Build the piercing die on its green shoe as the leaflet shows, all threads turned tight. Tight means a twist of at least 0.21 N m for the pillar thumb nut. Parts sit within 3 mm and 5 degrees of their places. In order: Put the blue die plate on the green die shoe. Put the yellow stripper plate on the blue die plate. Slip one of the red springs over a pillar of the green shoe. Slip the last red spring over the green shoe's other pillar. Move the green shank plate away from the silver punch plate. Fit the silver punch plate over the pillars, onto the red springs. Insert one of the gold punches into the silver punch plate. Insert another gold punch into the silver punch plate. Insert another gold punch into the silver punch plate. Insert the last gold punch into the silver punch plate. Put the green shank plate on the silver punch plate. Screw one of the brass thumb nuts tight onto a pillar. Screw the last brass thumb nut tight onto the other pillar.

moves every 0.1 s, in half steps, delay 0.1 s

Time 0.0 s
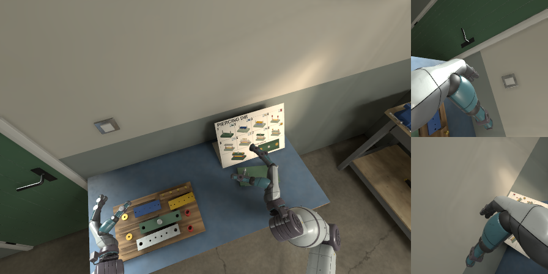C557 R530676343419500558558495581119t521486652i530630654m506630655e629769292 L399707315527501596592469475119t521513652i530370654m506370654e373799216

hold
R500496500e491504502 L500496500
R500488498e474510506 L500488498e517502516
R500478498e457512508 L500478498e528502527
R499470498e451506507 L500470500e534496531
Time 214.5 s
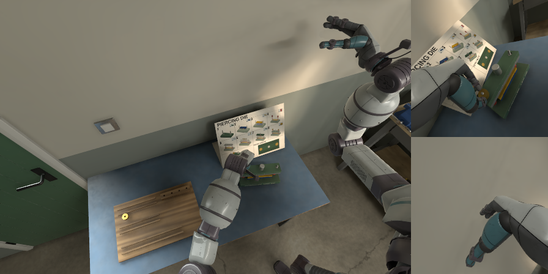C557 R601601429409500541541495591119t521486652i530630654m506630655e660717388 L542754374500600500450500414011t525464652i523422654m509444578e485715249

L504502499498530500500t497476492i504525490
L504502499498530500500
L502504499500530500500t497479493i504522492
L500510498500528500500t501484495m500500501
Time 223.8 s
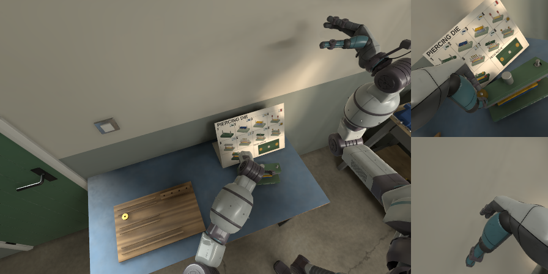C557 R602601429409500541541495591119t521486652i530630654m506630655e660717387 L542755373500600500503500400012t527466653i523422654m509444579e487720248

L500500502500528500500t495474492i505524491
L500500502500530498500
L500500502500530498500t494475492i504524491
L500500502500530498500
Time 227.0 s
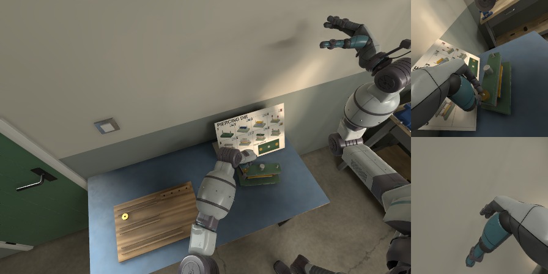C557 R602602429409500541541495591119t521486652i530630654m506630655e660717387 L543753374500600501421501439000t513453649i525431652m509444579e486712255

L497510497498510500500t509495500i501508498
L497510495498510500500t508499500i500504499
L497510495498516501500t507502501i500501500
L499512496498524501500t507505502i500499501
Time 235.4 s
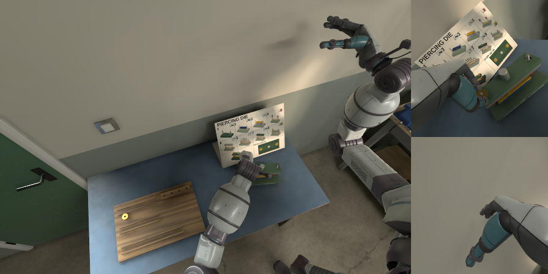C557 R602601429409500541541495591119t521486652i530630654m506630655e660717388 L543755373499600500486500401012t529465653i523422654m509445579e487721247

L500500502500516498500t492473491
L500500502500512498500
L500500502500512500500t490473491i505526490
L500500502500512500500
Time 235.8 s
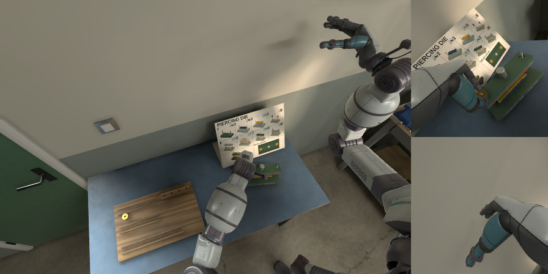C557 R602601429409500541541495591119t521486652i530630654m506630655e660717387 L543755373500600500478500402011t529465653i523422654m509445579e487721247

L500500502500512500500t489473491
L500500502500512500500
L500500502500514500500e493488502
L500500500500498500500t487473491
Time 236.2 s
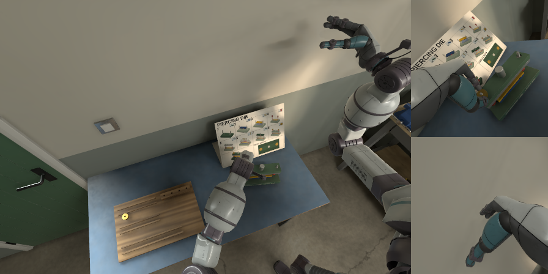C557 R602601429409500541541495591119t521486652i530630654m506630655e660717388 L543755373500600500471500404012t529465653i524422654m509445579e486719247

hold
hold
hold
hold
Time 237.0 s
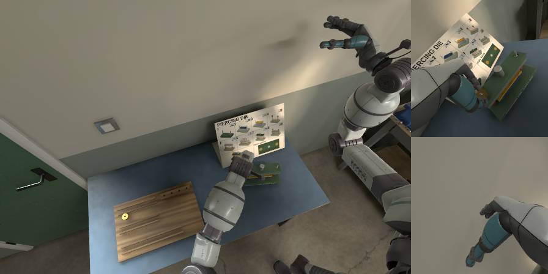C557 R602601429409500541541495591119t521486652i530630654m506630655e660717388 L543755373500600500464500407012t527465653i523421654m509445579e486718248

L500502500500532500500
L500502500500530498500t486474490i505529489
L500502500500520498500
hold
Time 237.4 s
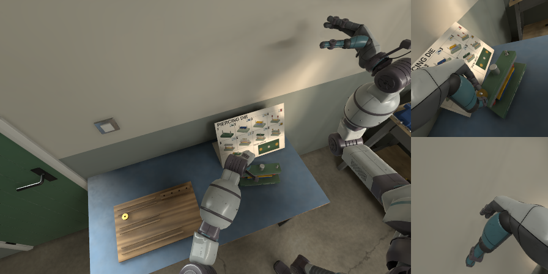C557 R602601429409500541541495591119t521486652i530630654m506630655e660717388 L543755373500600500449500414012t527465653i523421654m509445579e485717249

L500502500500506500500
hold
hold
Lt494482495i504522493
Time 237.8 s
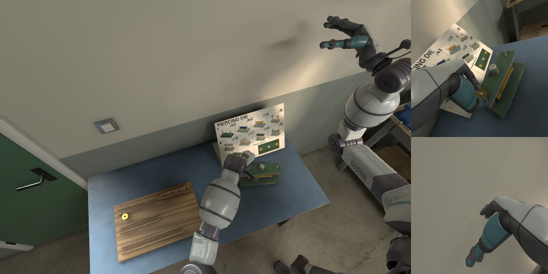C557 R602601429409500541541495591119t521486652i530630654m506630655e660717388 L543755373500600500448500414012t527465653i523421654m509445579e485717249

Lt496493498i502508498
Lt500501500i500499500
hold
Lt499501500i500499500
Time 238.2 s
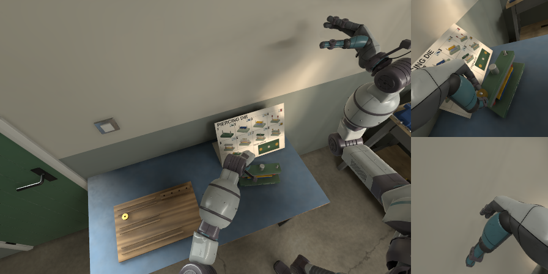C557 R602601429409500541541495591119t521486652i530630654m506630655e660717388 L543755373500600500447500415015t528467653i523419655m509445579e485717249

L500502500t499501500
Lt499503500i500498500
Lt497506500i499494500m500501504
Lt495506500i499493500m500501508
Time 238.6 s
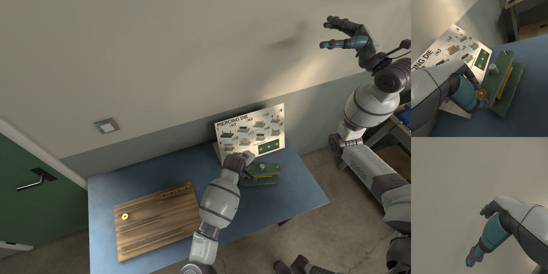C557 R602601429409500541541495591119t521486652i530630654m506630655e660717388 L543755373500600500447500415019t527470653i523416655m509445579e485717249

Lt495503500i499495500m500502509
Li500499500m500500508
Lm500500506
Lm500500503
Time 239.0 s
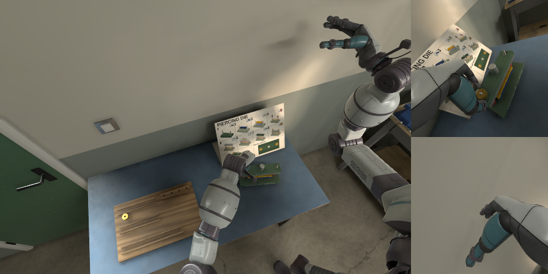C557 R602601429409500541541495591119t521486652i530630654m506630655e660717388 L543755373500600500447500415024t522473653i522412655m509446590e485717249

Lm500499503
hold
L500496500t499501500i499499500
L498476500500502500500
L492452498i500499500
L473446493500494500500i500499500
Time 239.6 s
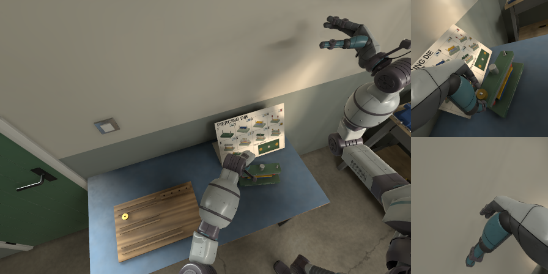C557 R602601429409500541541495591119t521486652i530630654m506630655e660717388 L543752373500600500446500416025t522473653i522411655m509445593e484715249

L454458485500484500500
L438482477500472500500
L426498474500464500500
L418510472500462500500
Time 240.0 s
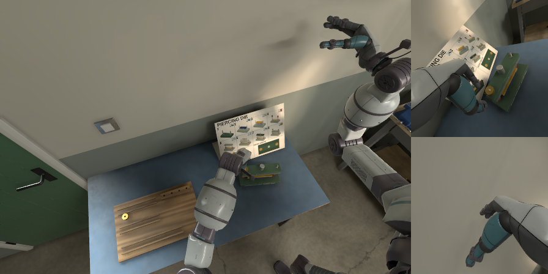C557 R602601429409500541541495591119t521486652i530630654m506630655e660717388 L533745370500600501458501409025t521473653i522410655m509445593e480713242

L414512471500462500500
L412514471500462500500
L412514471500460500500
L412514471500460500500
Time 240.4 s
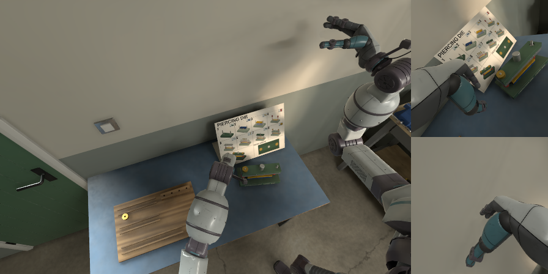C557 R602601429409500541541495591119t521486652i530630654m506630655e660717388 L515747364500600501484501401025t521473653i522410655m509445593e477714230

L413516469500462502500e489496450
L410514470500462502500
L412512471500462502500
L412514471500460500500
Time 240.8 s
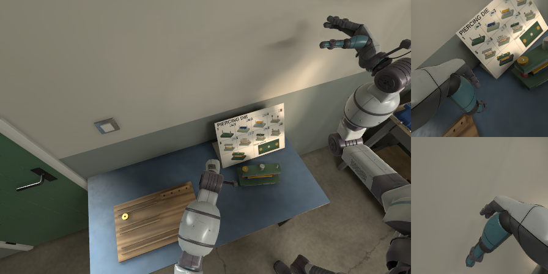C557 R602601429409500541541495591119t521486652i530630654m506630655e660717387 L497750358500600501512501401025t521473653i522410655m509445593e476714220

L412514471500460502500
L412514471500462502500
L412514471500462502500e496498472
L412514471500462500500e496496474
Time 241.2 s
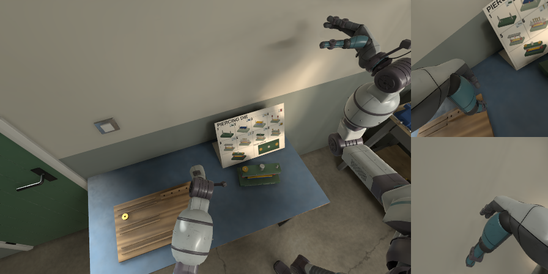C557 R602601429409500541541495591119t521486652i530630654m506630655e660717388 L479753352500600500539500408025t521474653i522410655m509445593e475714213

L412514471500462502500
L413514469500460502500
L414514471500460502500
L412512471500462500500
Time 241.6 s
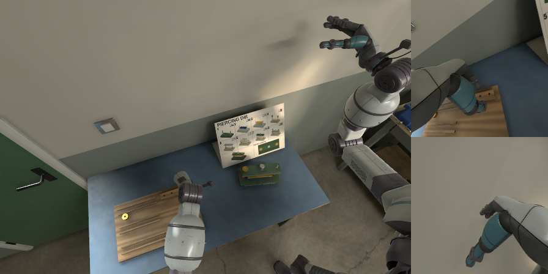C557 R602601429409500541541495591119t521486652i530630654m506630655e660717388 L461756346500600501563500422025t521474653i522410655m509445593e475715210

L412514471500462500500e499498496
L412514471500460502500e498496500
L412514471500460502500
L412512471500462502500
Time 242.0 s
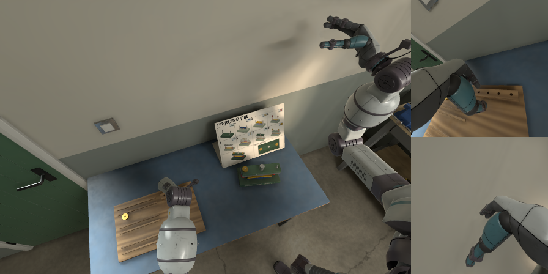C557 R602601429409500541541495591119t521486652i530630654m506630655e660717388 L443759340500600501582500443025t521474653i522410655m509445593e475714209

L412512471498462501500
L414514471498462501500
L414514473500462502500e499496520
L412514471500462502500e499494522
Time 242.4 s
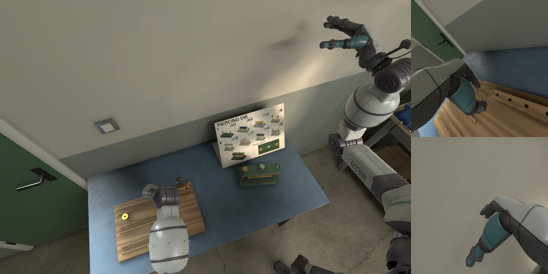C557 R602601429409500541541495591119t521486652i530630654m506630655e660717388 L425761334500600500594500467025t521474653i522410655m509445593e475714212

L412512471500460502500e499494529
L414512471500460502500e502494535
L414514473500462502500e501494539
L412512473500462502500e502490544
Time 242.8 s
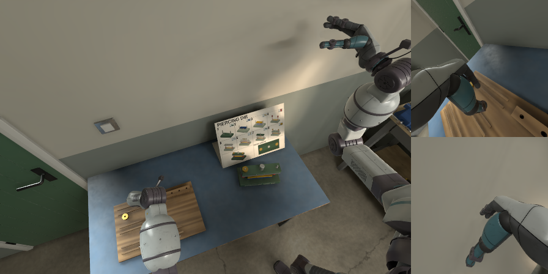C557 R602601429409500541541495591119t521486652i530630654m506630655e660717387 L407764327500600500600500494026t521474653i522410655m509445593e475713218

L414516473500462502500e502490552
L416510474500462502500
L424514476500464502500
L445518483500474502500
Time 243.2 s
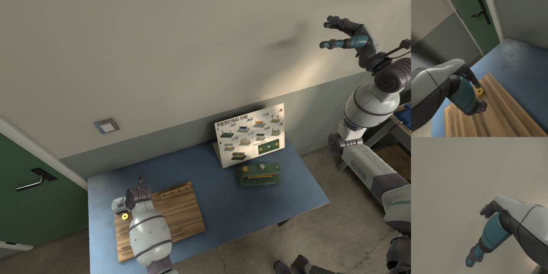C557 R602601429409500541541495591119t521486652i530630654m506630655e660717387 L389767321501600500598499521026t521474653i522410655m509445593e476710229

L469522491500486502500
L488518497
L496508499
hold
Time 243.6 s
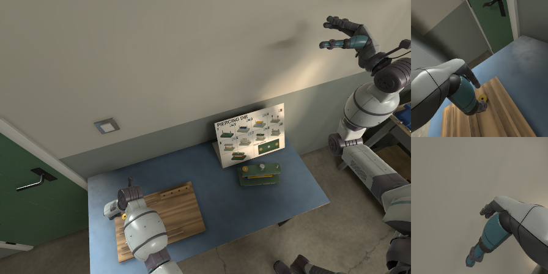C557 R602601429409500541541495591119t521486652i530630654m506630655e660717388 L383771320500600500595500530026t521474653i522410655m509445593e477710234

hold
hold
L501512494498498500500
L505524487
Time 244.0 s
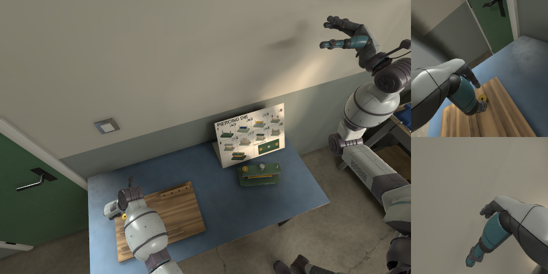C557 R602601429409500541541495591119t521486652i530630654m506630654e660717387 L383771320500600500595500530026t521474653i522410655m509445593e477710234

L505532487
L502528492
L500526498
L500526498
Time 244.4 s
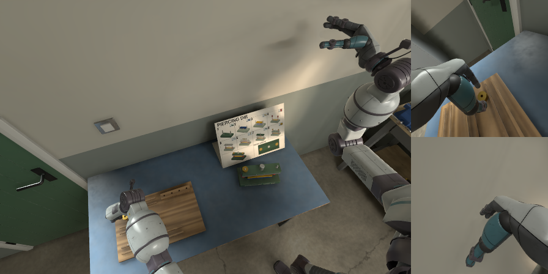C557 R602601429409500541541495591119t521486652i530630654m506630655e660717387 L384777317500600500595500531026t521474653i522410655m509445593e478713233

L500516500
hold
Lt500499500i500502500
Lt500495500i501505500
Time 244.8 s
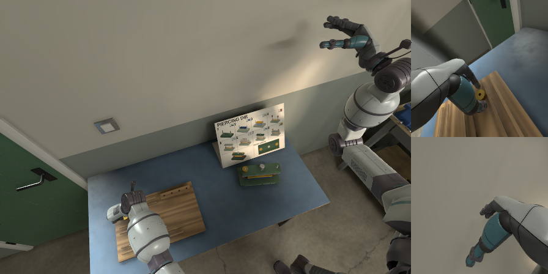C557 R602601429409500541541495591119t521486652i530630654m506630655e660717387 L384779317500600499595500531025t521473653i522410655m509445593e479714233

Lt500492500i501509500
Lt500490500i501512500
L502502500500500500500t500499500i500503499
Lt500498499i500504498m500501498
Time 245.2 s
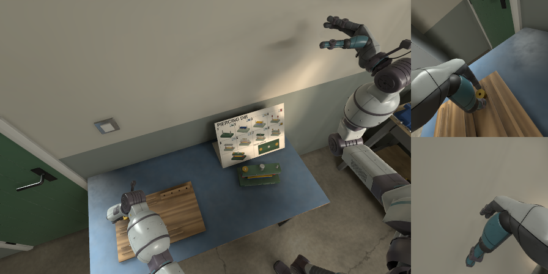C557 R602601429409500541541495591119t521486652i530630654m506630655e660717387 L384779317500600499595501531014t522466653i523418655m509445593e478714233

Lt500495498i501507497m500501496
Lt501489498i502512498
Li501510498m500500496
Lm500500496
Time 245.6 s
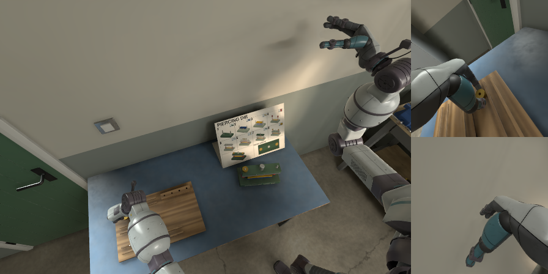C557 R602601429409500541541495591119t521486652i530630654m506630655e660717387 L384779317500600500595500531012t522465653i523420654m509446589e478714233

Lt501490498i501509498m500500496
Lm500500496
Lm500500496
L500498500
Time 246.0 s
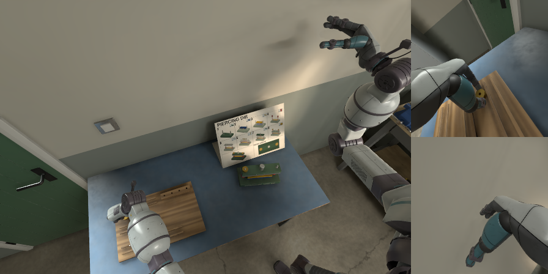C557 R602601429409500541541495591119t521486652i530630654m506630655e660717387 L384779317500600500595500531012t522465653i523420654m509446584e478714233

L507478504m500500496
L521458507500502500500e490488481
L548456516500512500500e488494462
L575470520498522500500m500498498e492508447
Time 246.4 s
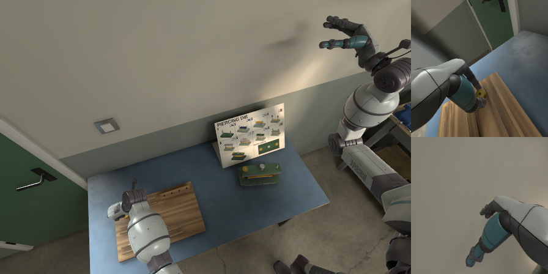C557 R602601429409500541541495591119t521486652i530630654m506630655e660717387 L388773319499600500596501528012t522465653i523420654m509446580e477713229

L598482528498530500500e497518444
L606480531500530498500e500516449
L609478534500530498500e502512457
L611482533499530498500e502510467
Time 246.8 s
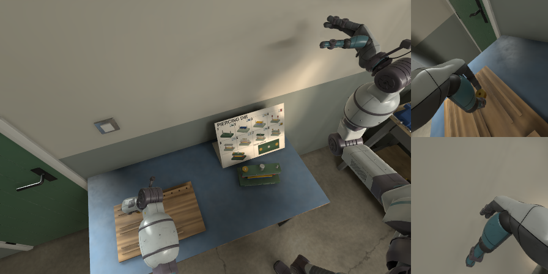C557 R602601429409500541541495591119t521486652i530630654m506630655e660717388 L409769325499600500600501508013t522465653i523420654m509444578e477716218

L611482533499532498500e500508473
L609478532500532498500e501506480
L609480532501530496500e502506484
L609480532499530496500
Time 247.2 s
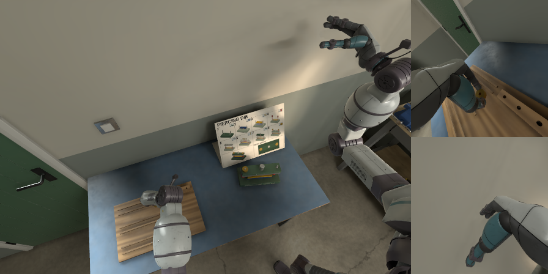C557 R602601429409500541541495591119t521486652i530630654m506630655e660717388 L432765331498600500599501486013t522465653i523420654m509444578e477718213

L611480533499530498500
L611480535500530498500
L611480535500532498500e503504505
L609480532500532498500e502500511
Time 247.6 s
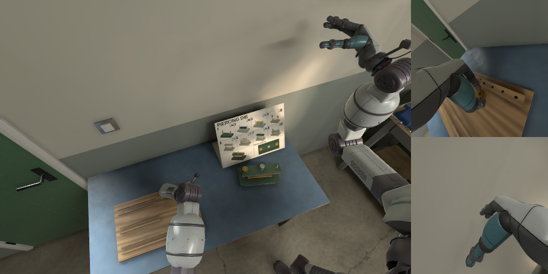C557 R602601429409500541541495591119t521486652i530630654m506630655e660717388 L454761338499600500594501465013t522465653i523420654m509444578e478719214

L609478532500530498500e503500515
L609482532499530498500e505504522
L609478534499530498500e504504528
L611480535500530498500e505506530
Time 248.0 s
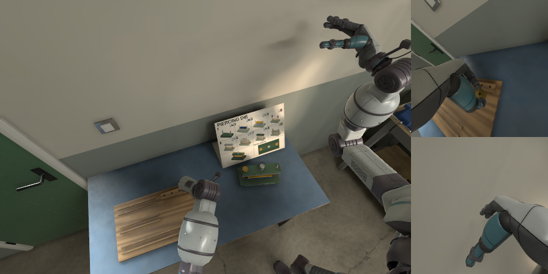C557 R602601429409500541541495591119t521486652i530630654m506630655e660717387 L477756344499600499584501446013t522465653i523420654m509444578e479720218

L609480532500530498500e507506532
L609478532500532498500e508504537
L609478532499532498500e508502543
L609482532499530498500e511504548
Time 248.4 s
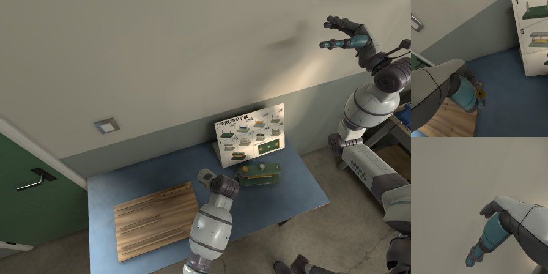C557 R602601429409500541541495591119t521486652i530630654m506630655e660717388 L499752351499600499570500429013t522465653i523420654m509444578e480721225

L609478534500530498500e513502550
L609480532500530498500e514502553
L609480532500530500500e518502556
L609480532500530498500e519502558
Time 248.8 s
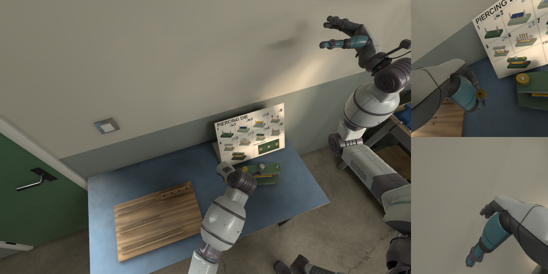C557 R602601429409500541541495591119t521486652i530630654m506630655e660717388 L522748358499600499554500416013t522465653i523420654m509444578e483721236

L609478532500530498500e521500560
L609480532500530498500e524500563
L609478532500530500500e527496566
L609480532500532500500e529494567
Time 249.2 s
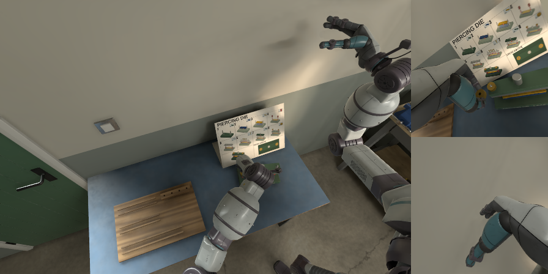C557 R602601429409500541541495591119t521486652i530630654m506630655e660717388 L544744364499600500534500406013t522465653i523420654m509444578e488721250

L609482532500532498500e531496567
L609480532500530498500e535494570
L609478532500530498500e539492571
L606478531500530498500e540490567
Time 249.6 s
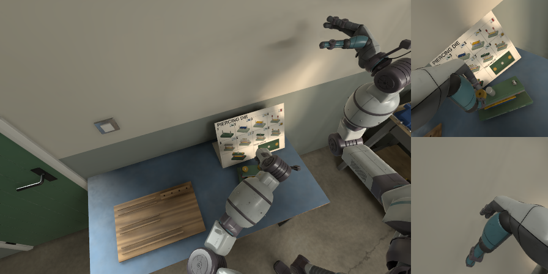C557 R602601429409500541541495591119t521486652i530630654m506630655e660717388 L567740371499600500513500401013t522465653i523420654m509444578e495719264

L592486526500532498500e534492555
L575496522500530498500e527494541
L557520518500520498500
L546540513
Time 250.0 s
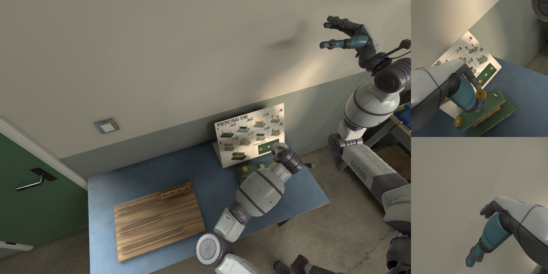C557 R602601429409500541541495591119t521486652i530630654m506630655e660717388 L583739376500600499493499400013t522465653i523420654m509444578e502718274

L531552507
L514548503
L502530500
L500514500
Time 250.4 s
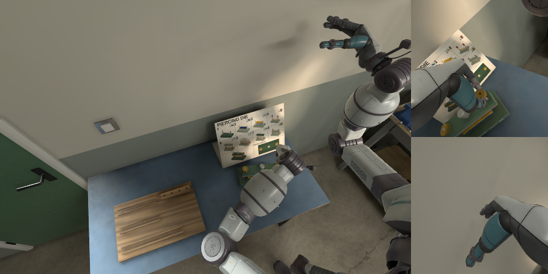C557 R602601429409500541541495591119t521486652i530630654m506630655e660717388 L587749377500600499493499400013t522465653i523420654m509444578e505724273

hold
hold
hold
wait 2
L499506496500500502500
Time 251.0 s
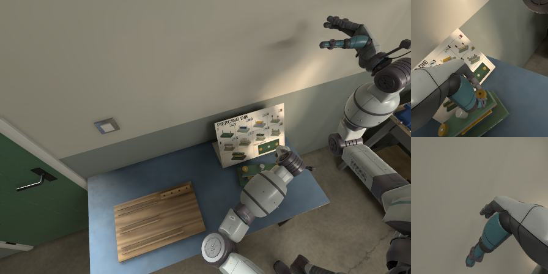C557 R602601429409500541541495591119t521486652i530630654m506630655e660717388 L587749377500600500493500400013t522465653i523420654m509444578e505724273

L499512494
L501516496500500502500
L500516500
L500518500
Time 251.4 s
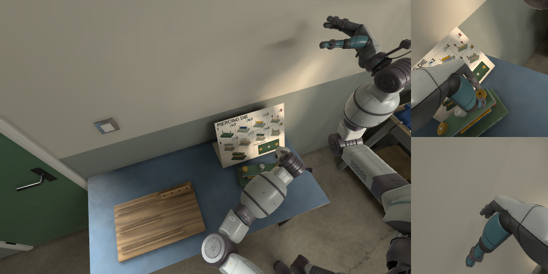C557 R602601429409500541541495591119t521486652i530630654m506630655e660717388 L587751376499600500493499400013t522465653i523420654m509444578e505725272

L500516500
hold
hold
L500502498
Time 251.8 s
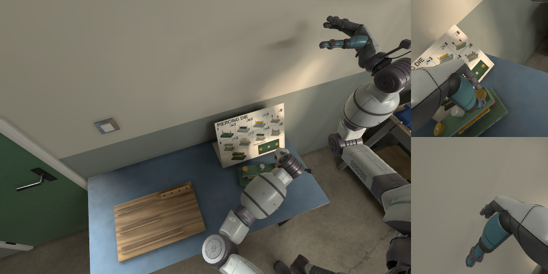C557 R602601429409500541541495591119t521486652i530630654m506630655e660717388 L587754376499600500493499400013t521465653i523419654m509444578e506726272

hold
L500500498500504500500
L500502500500524500500
L500502500499550498500t501492498i501509498e471472491
L500502500499570498500
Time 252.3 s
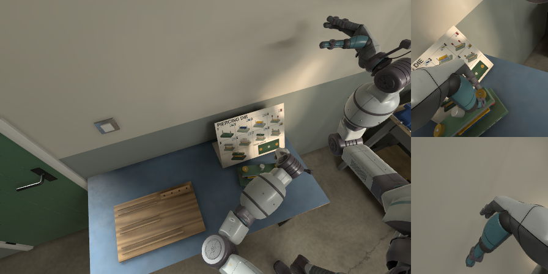C557 R602601429409500541541495591119t521486652i530630654m506630655e660717388 L587754376499600500482500402013t522464653i523419654m509444578e503724271

L500502502499580498500t501493498i501508498
L500504502499576498500
L501504502499566498500t501495499i501506499
L501504502499540498500t499498500i500502500
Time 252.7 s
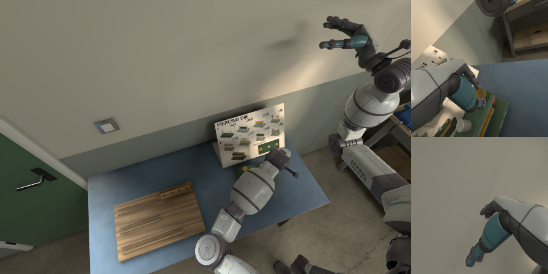C557 R602601429409500541541495591119t521486652i530630654m506630655e660717388 L587754377499600499436499424013t522465653i523420654m509444578e499716272

L500502500500516498500t499500500i500499500
L500504500
L500502500t499500500i500498500
Lt500501500
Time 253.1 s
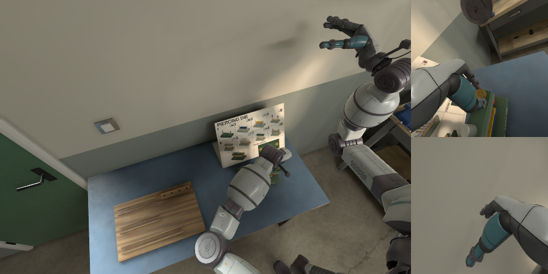C557 R602601429409500541541495591119t521486652i530630654m506630655e660717388 L588755377500600500427500432015t522466653i523418654m509444578e499716272

Lt500501500i500498500
Lt500501500
L497500503
L487502513500496500500
L474502523500490500500
